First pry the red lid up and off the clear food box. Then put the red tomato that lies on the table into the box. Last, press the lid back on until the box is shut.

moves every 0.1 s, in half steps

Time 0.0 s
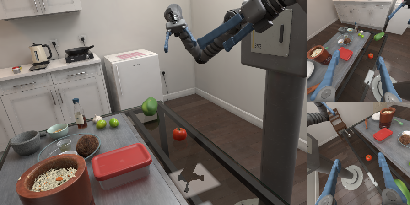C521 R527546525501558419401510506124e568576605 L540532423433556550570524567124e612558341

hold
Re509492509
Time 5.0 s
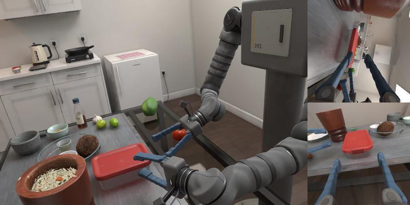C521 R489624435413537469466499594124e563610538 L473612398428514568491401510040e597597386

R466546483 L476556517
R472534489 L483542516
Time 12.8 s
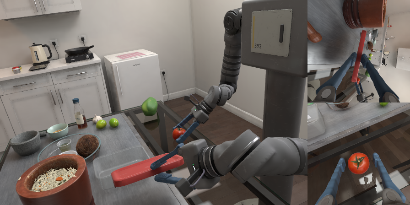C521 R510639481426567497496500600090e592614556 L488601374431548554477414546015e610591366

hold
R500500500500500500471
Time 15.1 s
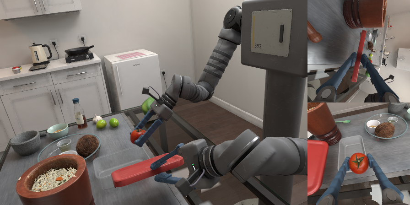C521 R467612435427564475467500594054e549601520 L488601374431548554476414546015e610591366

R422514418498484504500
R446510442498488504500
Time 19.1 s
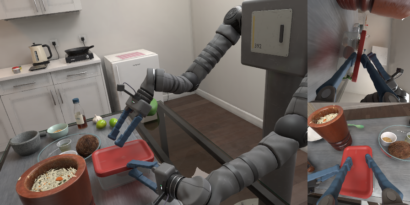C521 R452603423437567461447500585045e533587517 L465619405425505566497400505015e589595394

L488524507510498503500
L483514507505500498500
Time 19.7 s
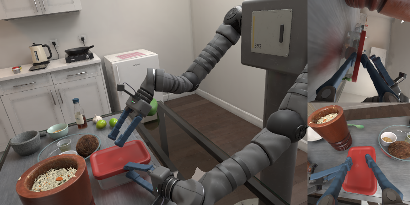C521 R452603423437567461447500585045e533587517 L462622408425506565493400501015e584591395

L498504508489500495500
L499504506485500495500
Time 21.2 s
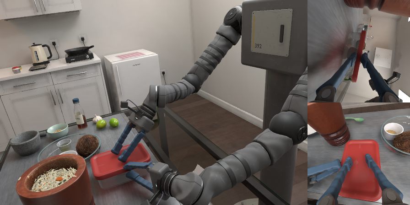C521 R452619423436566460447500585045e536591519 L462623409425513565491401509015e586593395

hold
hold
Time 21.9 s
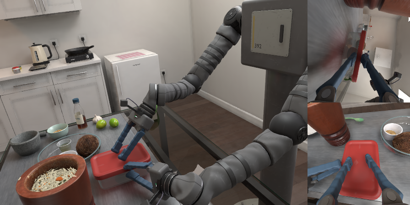C521 R453616423437567461447500585045e536591519 L462623409425513565491401509015e586593395

R525442508 L500492500
R524446510 L500490500
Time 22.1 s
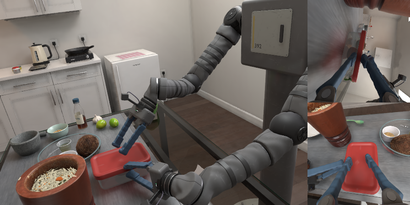C521 R455611424437567461447500585045e536591520 L462623409425513565490401509015e587593396

R517464506
hold
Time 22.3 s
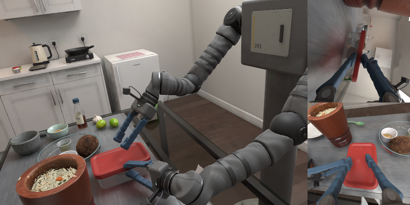C521 R457607425437567461447500585045e536591520 L462622409425514565490401510015e587593395

R502496501
hold
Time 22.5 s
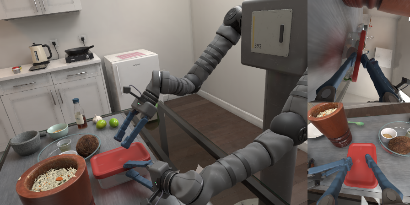C521 R457606425437567461447500585045e536591520 L462622409425513565490401509015e587593395

R500498500
hold
L500504500
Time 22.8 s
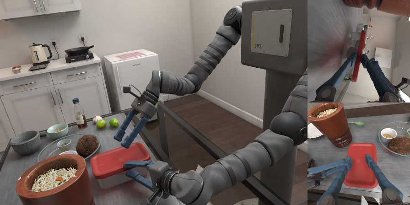C521 R457606425437567461447500585045e536591520 L462622409425513565490401509015e587593395

L500508500500500500526
hold
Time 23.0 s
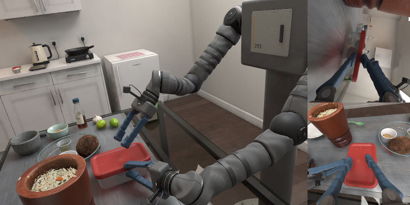C521 R457606425437567461447500585045e536591520 L462622409425513565491401509015e587593395

hold
hold
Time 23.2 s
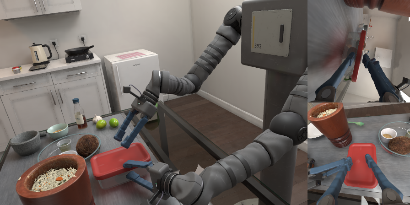C521 R457606425437567461447500585045e536591520 L462623409425513565491401509039e586593395

L500502500
hold
R504498502 L502500496
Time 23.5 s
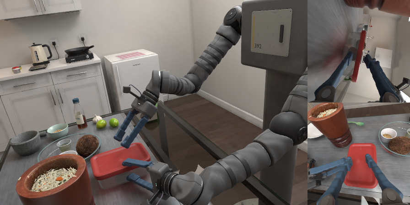C521 R457606425437567461447500585045e536591520 L462623409425513565490401509041e586593395

R519486520500496500500 L516494486
R534474539499492502500e513518542 L532488471
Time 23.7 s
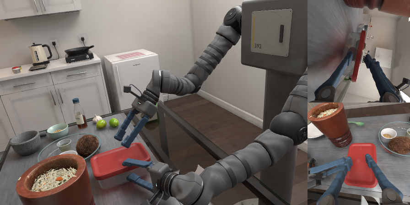C521 R458605426437567460447500585045e536591521 L462623408425513565490401509041e587594395

R546464556499490502500e515522556 L543482463497500496500
R549462559499488502500e515520561 L545476462495500493500
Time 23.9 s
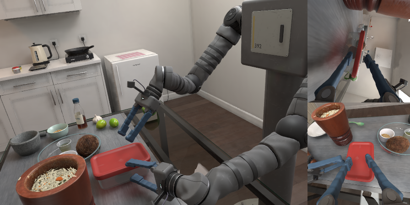C521 R462602430438566458444500583045e537593526 L466621405425514564490401510041e591596393

R551460560499488502500 L544464466487500485500e548518470
R551460560499488502500 L540454468484502479500
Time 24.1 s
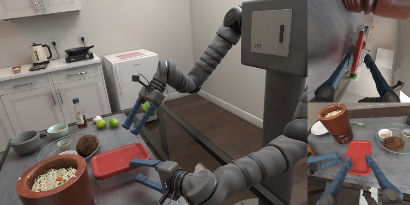C521 R466599436439565456441500581045e538595531 L470619401425519564486402513041e596598391

R552462559500488500500 L536448471479502474500
R551462560500490500500 L535446470476500472500
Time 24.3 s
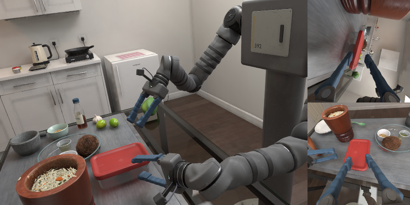C521 R471595441440565453438500579045e539595537 L473614399427528563479404519041e599598386

R551460560500490500500 L535446470474500472500
R548462557499490502500e509500558 L534446472476500472500
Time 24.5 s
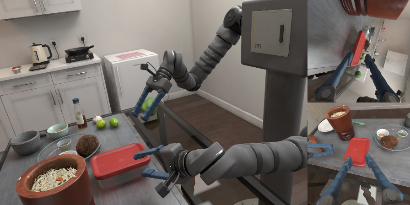C521 R475592446441564451436500577045e540596542 L476609396430540559471408526041e601596381

R532474540500492500500e507500541 L523462480486502480500
R517488520
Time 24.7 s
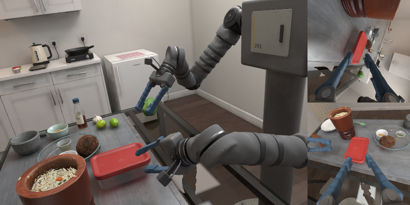C521 R479589450442564449434500575045e541596547 L479605394433548557464412532041e602593376

hold
L500500500500500500500
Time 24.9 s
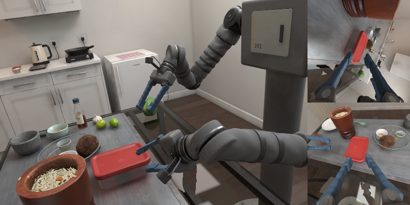C521 R479589451443564449433500575045e541596547 L479604394434550557463413533041e601592375

L500500500
hold
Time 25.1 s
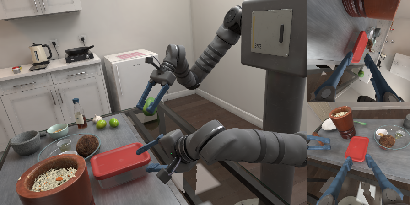C521 R480588451443564449433500575045e541595547 L479604394434550557463413533041e601593375

hold
hold
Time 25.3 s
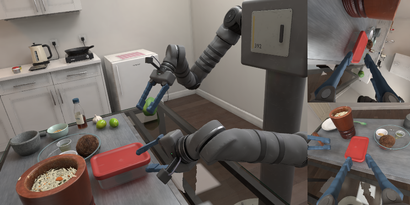C521 R479588451443564449433500575045e541595547 L479604394434549557463413533041e601593375

hold
hold
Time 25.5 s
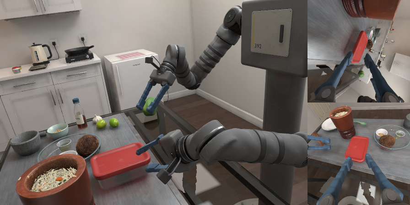C521 R479588451443565449433500575045e541595547 L479604394434549557463413532041e601593375

hold
hold
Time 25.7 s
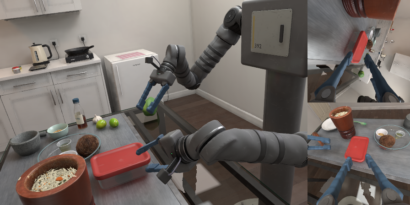C521 R479588451443565449433500575045e541595547 L479604394434549557463413532041e601593375

done
